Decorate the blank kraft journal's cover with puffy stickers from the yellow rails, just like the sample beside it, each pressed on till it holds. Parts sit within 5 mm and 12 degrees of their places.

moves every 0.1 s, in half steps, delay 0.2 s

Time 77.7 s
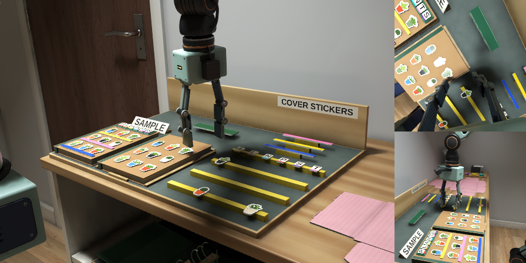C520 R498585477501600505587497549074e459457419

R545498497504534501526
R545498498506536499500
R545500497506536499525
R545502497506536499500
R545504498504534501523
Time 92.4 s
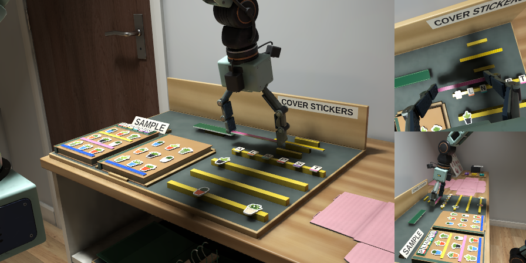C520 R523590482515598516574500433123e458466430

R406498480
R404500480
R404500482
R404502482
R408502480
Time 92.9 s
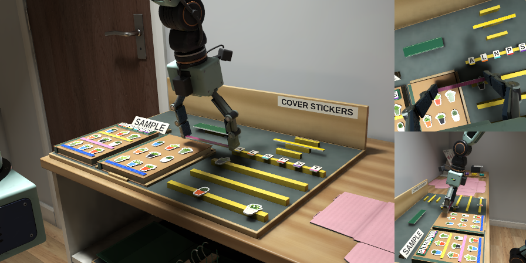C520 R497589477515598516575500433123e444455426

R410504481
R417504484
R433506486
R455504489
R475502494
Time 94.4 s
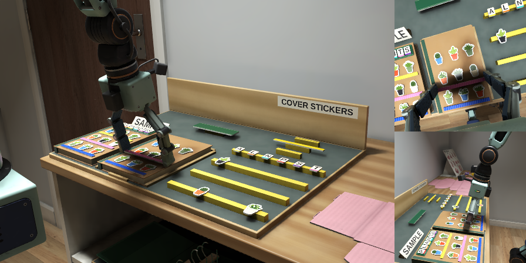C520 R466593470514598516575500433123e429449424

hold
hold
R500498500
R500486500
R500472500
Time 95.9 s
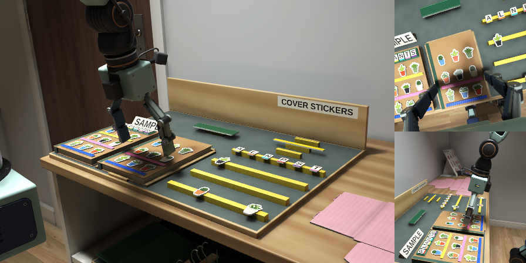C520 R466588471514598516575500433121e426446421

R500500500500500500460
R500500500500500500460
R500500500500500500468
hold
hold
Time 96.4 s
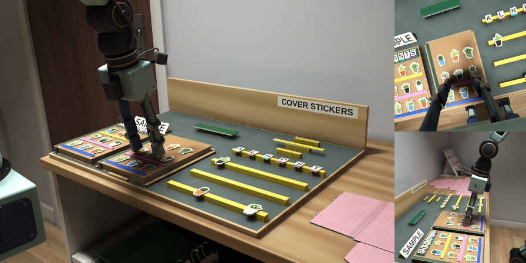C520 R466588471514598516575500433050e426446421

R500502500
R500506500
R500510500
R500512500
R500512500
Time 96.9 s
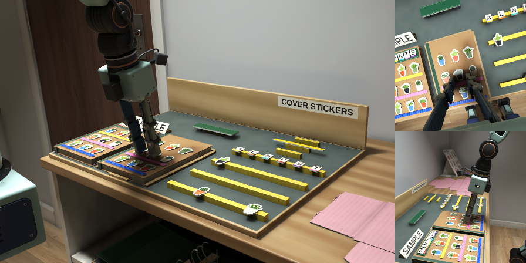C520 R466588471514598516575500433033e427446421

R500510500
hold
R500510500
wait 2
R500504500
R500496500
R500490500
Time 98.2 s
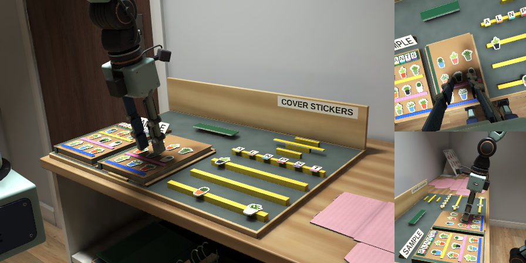C520 R469586471514598516575500433045e427446420

R595490512e545518513
R597494512500500500532
R599496513
R601500513502500498533
R601502513
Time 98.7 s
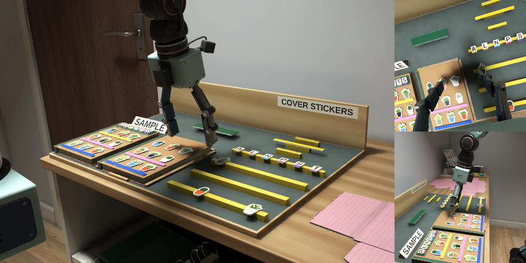C520 R493584474513598515575500433103e438450423

R601504513500500498516
R599508513
R601512513
R601514513
R599516513
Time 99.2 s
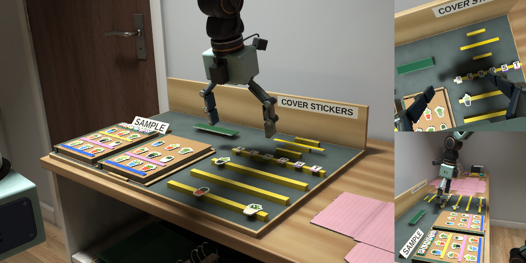C520 R520585478514598515575500434138e454460426

R593518512
R585518511
R567518510
R549516507
R526510504
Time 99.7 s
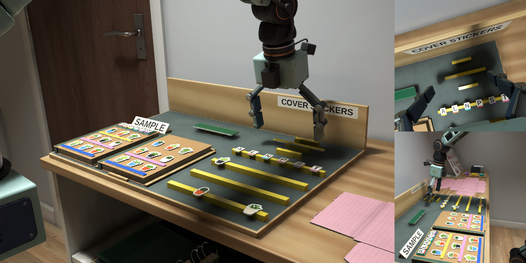C520 R545590481514598515575500434138e470476429

R510502501
hold
hold
R498510500
R498520500
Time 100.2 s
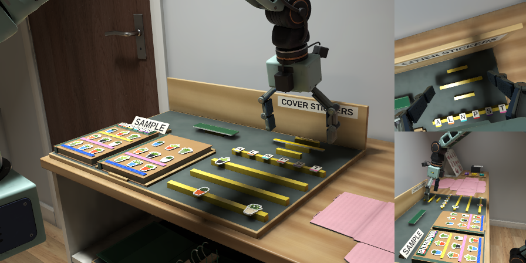C520 R550591481514598515575500433138e474482430

R498522500
R500516500
R500510500
R500506500
hold
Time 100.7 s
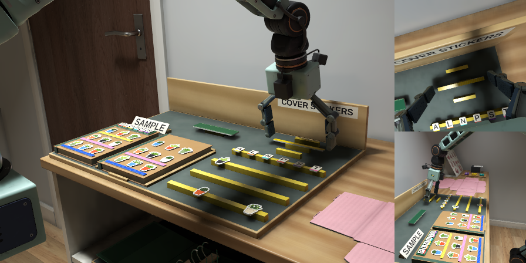C520 R550596481514598515575500433138e475483430

hold
R500500500500500500483
hold
hold
hold
R502498500
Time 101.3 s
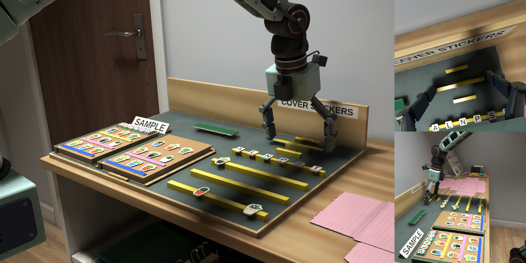C520 R550596481514598515575500433128e475484430

R502488500
R496478501
R478478501
R456486500
R432490498
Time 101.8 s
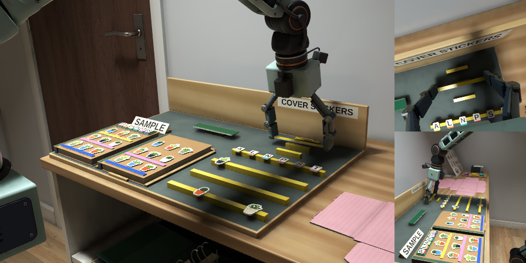C520 R550594482514598515575500433124e474482430

R413490499
R401490500e441446503
R397492499500500502500e439450503
R397494499
R399496497
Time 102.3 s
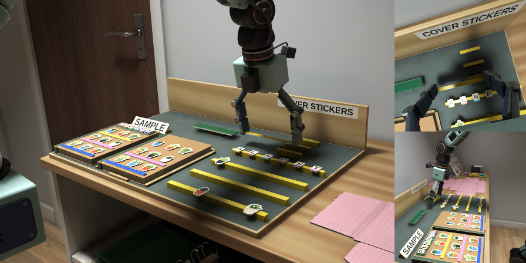C520 R531590481515598516575499433124e462469430

R399498497
R397498499
R397500499
R397502499
R403504498
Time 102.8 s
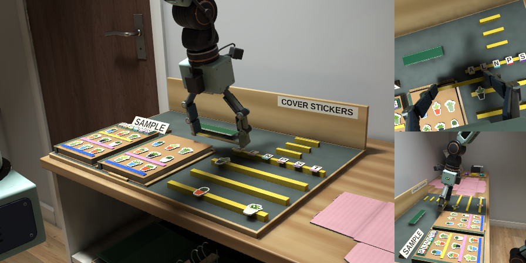C520 R503589481514598516575500433124e447458429

R413504499
R429506500
R447504500
R474504498
R492502499
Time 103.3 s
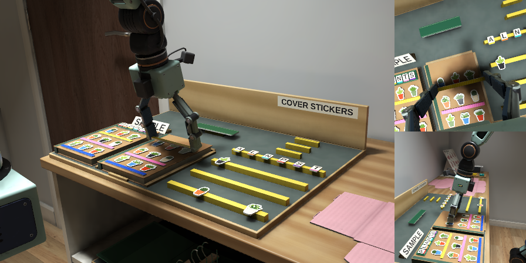C520 R478590481514598516575500433124e433452428

hold
hold
R500506500
R500512500
R500514500
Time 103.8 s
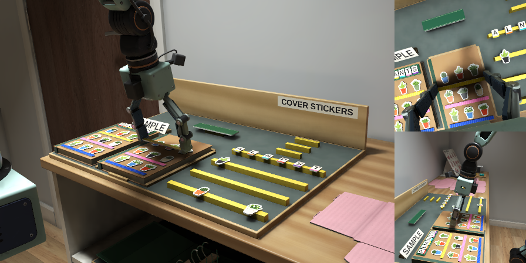C520 R475591481514598516575500433124e431452428

R500510500
R502506500
R502504500500500500509
R500502500
hold
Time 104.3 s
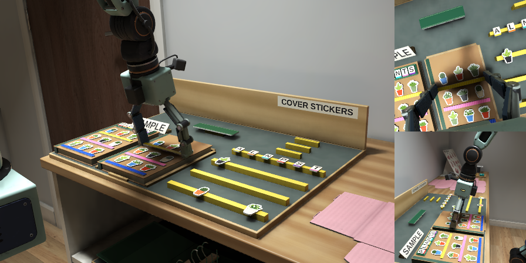C520 R475593481514598516575500433124e432453430

hold
R500498500
R500486500
R500472500
R502470502
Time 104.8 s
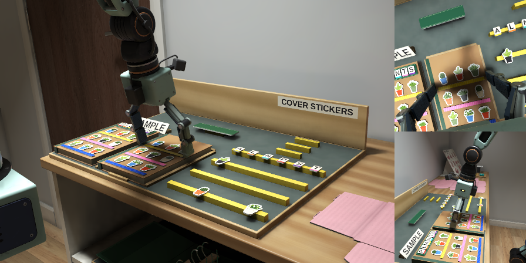C520 R475593481514598516575500433133e432454430

R504480503
R504490503
hold
hold
R500500500500500500460
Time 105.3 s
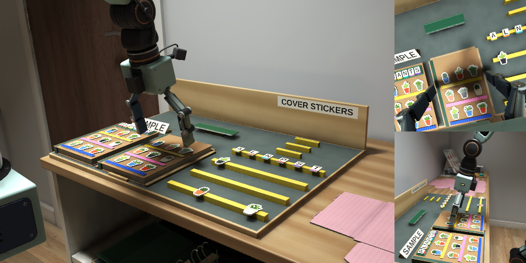C520 R475588481514598516575500433133e430451427

R500500500500500500460
R500500500500500500460
R500500500500500500460
R500500500500500500460
R500500500500500500460
R500500500500500500460
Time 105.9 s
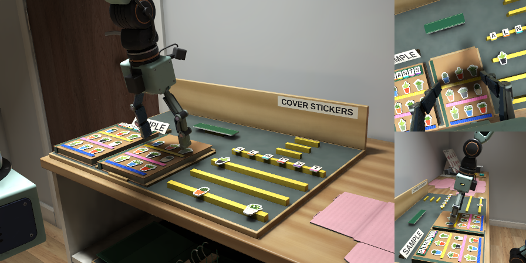C520 R475588481514598516575500433102e430451427

R500500500500500500460
hold
hold
hold
R500506500
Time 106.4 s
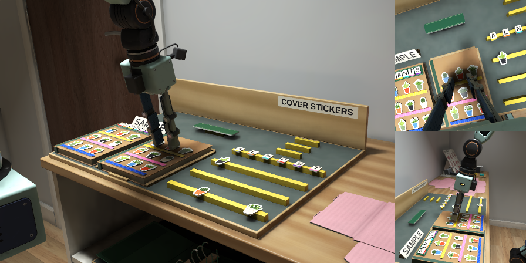C520 R475588481514598516575500433033e430451427

R500510500
R500512500
R500512500
hold
hold
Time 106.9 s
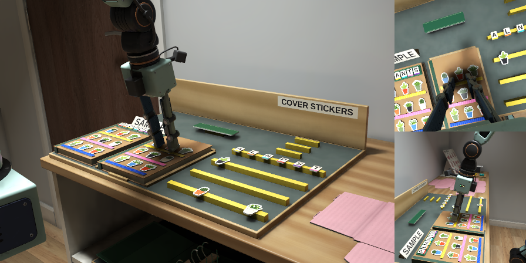C520 R475589481514598516575500433034e431452428

R500502500
R500496500
R500490500
R502484502500500500529
R512482516
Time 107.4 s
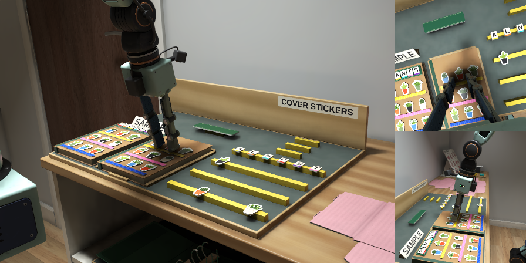C520 R475589481514598516575500433034e431452428

R526482532500500500540
R538486546500500500540
R548490558500500500540
R555496565500500500540e520538539
R561502568500500500540
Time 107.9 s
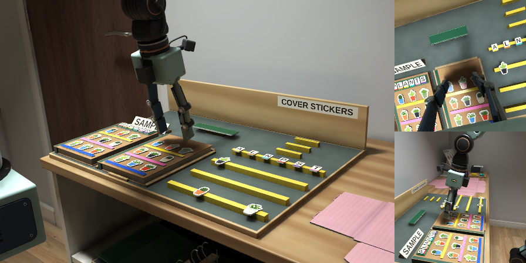C520 R482584489514598515575500433077e432453429

R561508570502500498540
R559516569502500498500
R555522567
R550526560
R542526547
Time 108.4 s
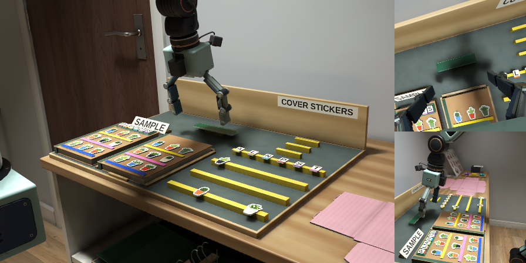C520 R497586507514598515575500433138e439466440

R529522535
R515514518
hold
R500498500
hold
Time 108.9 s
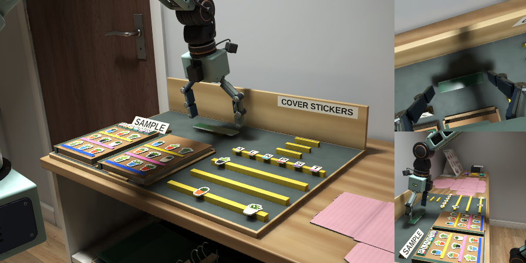C520 R505592516514598515575500433138e446479447

R500502500
R500510502
R502520502
R502522502
R500516500
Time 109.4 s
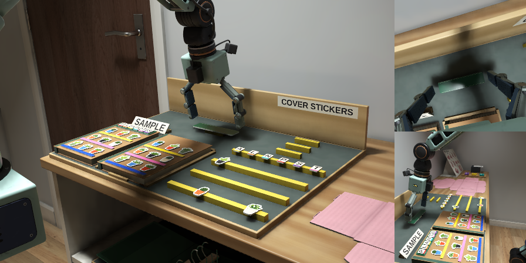C520 R505593517514598516575500433138e447479447

R500510500
hold
R500502500
R500500500500500500487
hold
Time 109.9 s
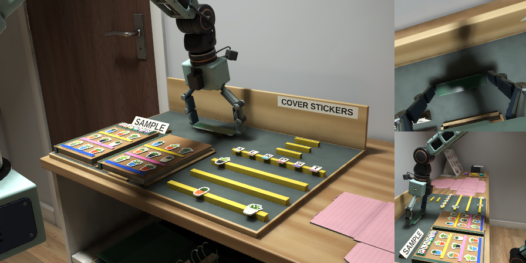C520 R506596517514598516575500433138e447482448

hold
hold
R500498500
R500488500
R498476498
R486474484
